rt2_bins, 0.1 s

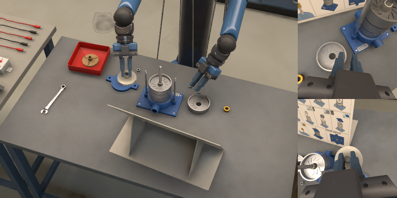R 550 -129 195, 60 23 -77, 36 -93 0, 18. L 435 133 81, 51 -39 -77, -61 -80 0, 21. Base. Camera 1539 324 1426, -57 -21 -79, -32 95 -1

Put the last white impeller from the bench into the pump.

0 124 139 142 128 128 126 255 128 128 128 128 128 128 198 128 128 128
